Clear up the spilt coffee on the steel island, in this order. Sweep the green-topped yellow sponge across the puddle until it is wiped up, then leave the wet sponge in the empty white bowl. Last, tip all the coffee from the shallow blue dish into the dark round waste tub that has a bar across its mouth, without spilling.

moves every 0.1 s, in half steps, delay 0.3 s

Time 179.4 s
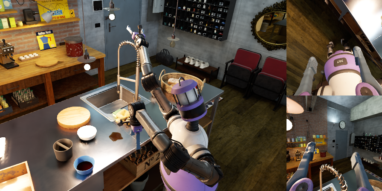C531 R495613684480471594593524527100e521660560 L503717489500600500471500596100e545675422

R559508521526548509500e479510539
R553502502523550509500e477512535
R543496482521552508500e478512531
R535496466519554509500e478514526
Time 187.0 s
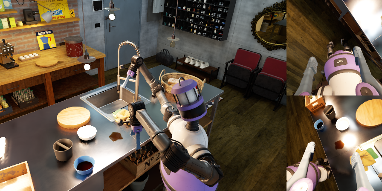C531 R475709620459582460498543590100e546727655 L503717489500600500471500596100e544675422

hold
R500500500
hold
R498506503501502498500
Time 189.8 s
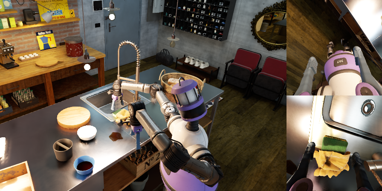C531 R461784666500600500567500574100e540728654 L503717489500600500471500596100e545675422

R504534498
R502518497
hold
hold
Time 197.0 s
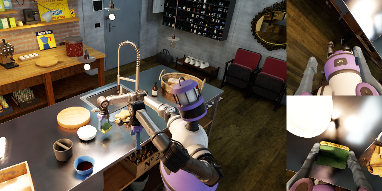C531 R439779597500600500547500588074e508734636 L503717489500600500471500596100e545675422

R416500473502470501500
R420500477502472501500
R439502482500480503500
R461502489500488503500
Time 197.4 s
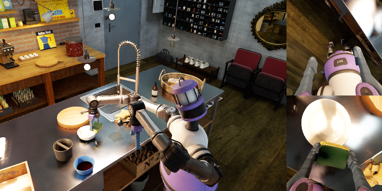C531 R421777592501600500525500597074e494733620 L503717489500600500471500596100e545675422

R484500495500494503500
R496500499
hold
hold
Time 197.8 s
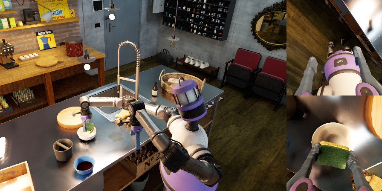C531 R412777589501600500514500599074e488732610 L503717489500600500471500596100e545675422

R500510500
R500520500
R500532500
R498542499
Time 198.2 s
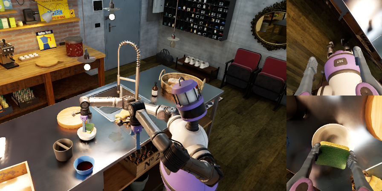C531 R412778589500600500514500599074e488733610 L503717489500600500471500596100e544675422

R500544497
R500538497
R500526500
R500514500e503500502
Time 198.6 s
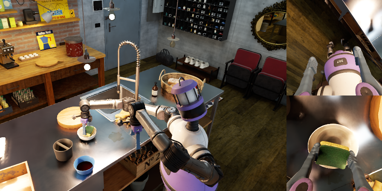C531 R411786588500600500514500599074e488736610 L503717489500600500471500596100e544675422

Re499492502
hold
hold
hold
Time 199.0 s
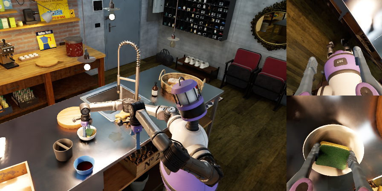C531 R411790588500600500514500599074e489737610 L503717489500600500471500596100e544675422

R502502501500500500516
hold
hold
hold
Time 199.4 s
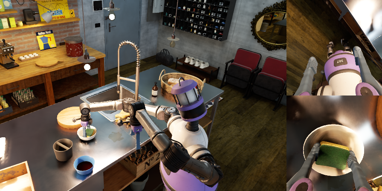C531 R412790588500600500514500599074e489737610 L503717489500600500471500596100e545675422

hold
hold
hold
hold
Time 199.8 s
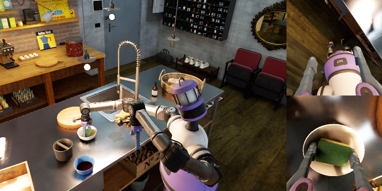C531 R412790588500600500514500599090e489737611 L503717489500600500471500596100e545675422

R500488500
R498476499
R500460490502500501500
R503448475504498505500
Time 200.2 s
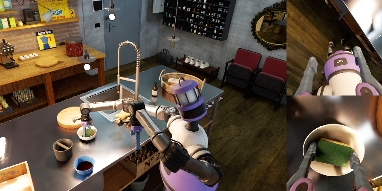C531 R412789588500600500514500599090e489737611 L503717489500600500471500596100e545675422

R503448448506498512500
R505458425511500515500
R507472406514500518500
R509486400513498519500
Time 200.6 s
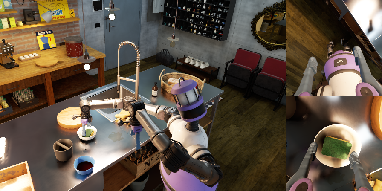C531 R412779583495600503513498599090e488733611 L503717489500600500471500596100e545675422

R508494397512498521500
R508498394514500522500
R509498393515500521500e481494441
R508498394515498521500e481488434
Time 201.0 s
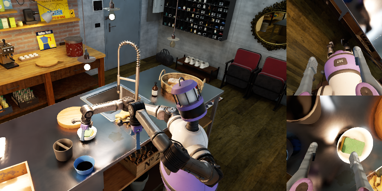C531 R414775561480597513514490599090e486732605 L503717489500600500471500596100e544676422

R507498396513498519500
R509500395513498519500
R509500395514498522500
R508500397514500522500
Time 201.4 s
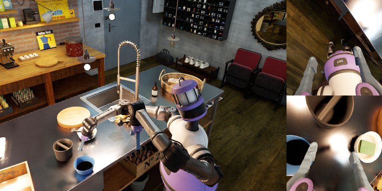C531 R415775538465591523515481597090e481731590 L503717489500600500471500596100e544675422

R507502401512500521500
R508504407513498519500
R508506414515498521500
R507508423513498519500
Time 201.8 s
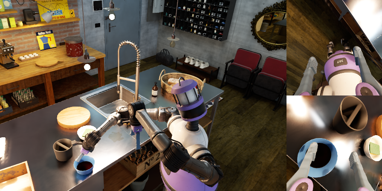C531 R417775515451581532519474595090e480731569 L503717489500600500471500596100e544675422

R505508442509498514500
R503504465506498509500
R501502486
R500500497499500502500
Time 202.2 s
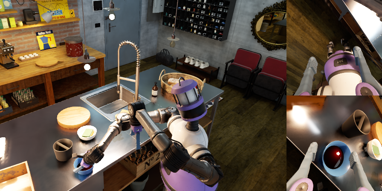C531 R419776498441571539521468592090e484733550 L503717489500600500471500596100e544675422

R500500500
hold
R500502500500500500460
R500508500500500500460
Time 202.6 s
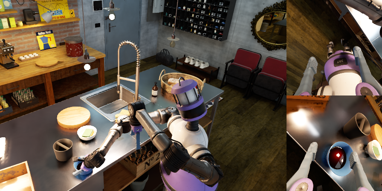C531 R419776496439569539522467592090e484733548 L503717489500600500471500596100e544675422

R502518501500500500460
R502532501
R502542504500500500460
R502544504500500500481
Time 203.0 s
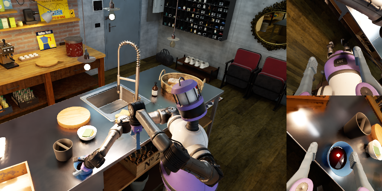C531 R419778497439569539522467592073e484734548 L503717489500600500471500596100e544675422

R502538507
R504532508
R501526508e498504506
R500518507e498502503
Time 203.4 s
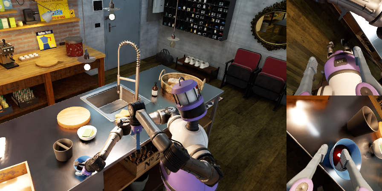C531 R419787498439569539522467592030e484739549 L503717489500600500471500596100e544675422

R501510506
hold
R500502500
hold
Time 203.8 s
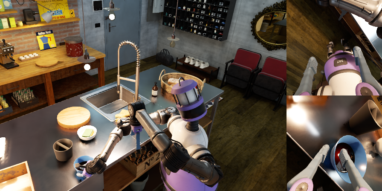C531 R420792499439569539522467592030e484740550 L503717489500600500471500596100e544675422

hold
R500500500500500500470
hold
hold
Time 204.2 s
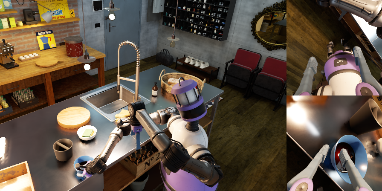C531 R420792499439569539522467592030e484740550 L503717489500600500471500596100e544675422

hold
hold
R501500498
hold
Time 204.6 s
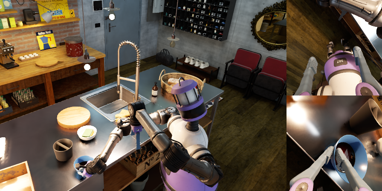C531 R420792499439569539522467592003e484740550 L503717489500600500471500596100e544675422

hold
hold
R501496498
R500488500
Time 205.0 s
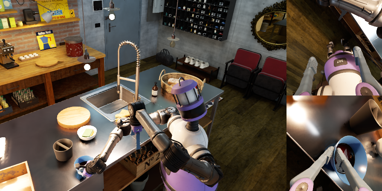C531 R420792499440569539521467592002e484740550 L503717489500600500471500596100e544675422

R497474500
R493460502
R488446506
R484434508503498500500
